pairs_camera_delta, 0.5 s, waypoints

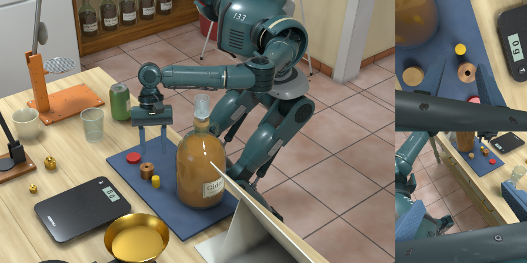R -42 -580 1759, 10 95 -31, -96 2 -27, 110. L -121 50 1490, 3 97 24, -100 5 -8, 44. Base. Camera 1054, 1 -80 -60

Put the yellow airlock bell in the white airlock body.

L: position x=+3 y=+72 z=+18 rotation rx=+0.0 ry=+0.1 rz=+0.1 grip=-9 | base forward=+0 left=+0 turn_left=+0.0
